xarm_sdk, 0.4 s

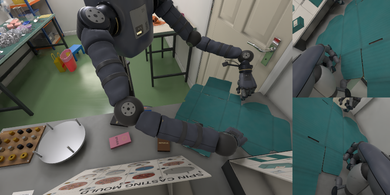R 632 -167 20, 13 10 -99, 26 96 13, 27, tips 16 18 107, 16 76 107, 6 43 74, -10 41 66, -21 39 59. L 640 171 10, 14 -10 -98, -36 92 -15, 27, tips 16 -18 106, 16 -76 108, 6 -43 74, -10 -41 66, -22 -39 60. Base. Camera 528 -569 634, -42 56 -71, 85 53 -9
right.set_servo_cartesian([632.1, -166.6, 20.2, 172.4, 5.8, 164.2])
right.set_gripper_position(237)
right.move_thumb(16.1, 18.0, 106.7)
right.move_index(16.2, 76.1, 107.3)
right.move_middle(6.2, 43.5, 73.9)
right.move_ring(-9.9, 40.5, 66.1)
right.move_little(-21.3, 39.0, 59.3)
left.set_servo_cartesian([640.5, 170.8, 9.9, -171.5, 5.4, -158.2])
left.set_gripper_position(236)
left.move_thumb(15.9, -18.1, 106.3)
left.move_index(16.4, -76.0, 107.8)
left.move_middle(6.3, -43.5, 74.0)
left.move_ring(-10.0, -40.6, 65.8)
left.move_little(-21.6, -39.4, 59.5)
base.move(0.0, 0.0, 0.0)

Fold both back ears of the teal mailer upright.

right.set_servo_cartesian([632.0, -166.5, 20.3, 172.4, 5.8, 164.2])
right.set_gripper_position(236)
right.move_thumb(16.5, 18.0, 105.9)
right.move_index(16.0, 75.9, 107.2)
right.move_middle(6.2, 43.5, 73.8)
right.move_ring(-9.5, 40.5, 66.7)
right.move_little(-20.8, 38.9, 60.0)
left.set_servo_cartesian([641.9, 162.8, 0.4, -171.5, 5.5, -158.2])
left.set_gripper_position(233)
left.move_thumb(16.4, -17.9, 105.9)
left.move_index(16.2, -76.2, 108.1)
left.move_middle(6.9, -43.5, 74.2)
left.move_ring(-10.1, -40.9, 66.0)
left.move_little(-21.4, -39.5, 59.5)
base.move(0.2, 0.0, 0.0)
